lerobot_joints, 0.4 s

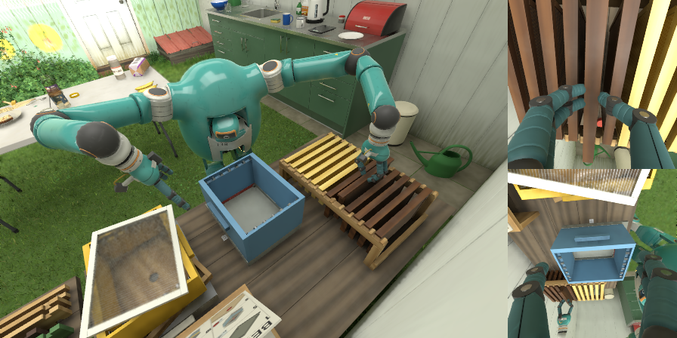R joints 107 88 -67 102 -54 90 30, 451 -248 1060, -9 36 -93, -97 -22 1, 126, tips 0 -75 146, 12 74 146, -12 74 146. L joints 102 85 -86 91 -81 75 -139, 537 394 900, 6 0 -100, -97 -24 -6, 16, tips 0 16 144, 12 -17 146, -12 -17 146. Torso joints 426. Base. Camera 933 -159 1528, -68 21 -70, 37 93 -8
{"right_j1.pos": 106.9, "right_j2.pos": 88.0, "right_j3.pos": -66.6, "right_j4.pos": 101.9, "right_j5.pos": -54.2, "right_j6.pos": 89.8, "right_j7.pos": 29.8, "right_grip.pos": 100, "right_thumb_x.pos": 0.0, "right_thumb_y.pos": -74.6, "right_thumb_z.pos": 145.9, "right_index_x.pos": 11.5, "right_index_y.pos": 74.1, "right_index_z.pos": 146.4, "right_middle_x.pos": -11.5, "right_middle_y.pos": 74.3, "right_middle_z.pos": 146.2, "left_j1.pos": 101.5, "left_j2.pos": 85.0, "left_j3.pos": -86.3, "left_j4.pos": 90.8, "left_j5.pos": -80.5, "left_j6.pos": 75.2, "left_j7.pos": -138.7, "left_grip.pos": 12, "left_thumb_x.pos": 0.0, "left_thumb_y.pos": 15.7, "left_thumb_z.pos": 143.8, "left_index_x.pos": 11.5, "left_index_y.pos": -16.8, "left_index_z.pos": 145.8, "left_middle_x.pos": -11.5, "left_middle_y.pos": -16.9, "left_middle_z.pos": 145.7, "t1.pos": 426.2, "forward.pos": 0.0, "left.pos": 0.0, "turn_left.pos": 0.0}

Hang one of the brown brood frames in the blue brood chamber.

{"right_j1.pos": 107.1, "right_j2.pos": 88.1, "right_j3.pos": -66.5, "right_j4.pos": 102.0, "right_j5.pos": -54.1, "right_j6.pos": 89.9, "right_j7.pos": 29.9, "right_grip.pos": 100, "right_thumb_x.pos": 0.0, "right_thumb_y.pos": -74.7, "right_thumb_z.pos": 146.0, "right_index_x.pos": 11.5, "right_index_y.pos": 74.0, "right_index_z.pos": 146.5, "right_middle_x.pos": -11.5, "right_middle_y.pos": 74.2, "right_middle_z.pos": 146.2, "left_j1.pos": 110.8, "left_j2.pos": 86.4, "left_j3.pos": -83.1, "left_j4.pos": 88.4, "left_j5.pos": -77.0, "left_j6.pos": 87.7, "left_j7.pos": -140.2, "left_grip.pos": 0, "left_thumb_x.pos": 0.0, "left_thumb_y.pos": -12.5, "left_thumb_z.pos": 127.6, "left_index_x.pos": 11.5, "left_index_y.pos": 6.9, "left_index_z.pos": 135.5, "left_middle_x.pos": -11.5, "left_middle_y.pos": 6.9, "left_middle_z.pos": 135.4, "t1.pos": 425.3, "forward.pos": 0.0, "left.pos": 0.0, "turn_left.pos": 0.0}
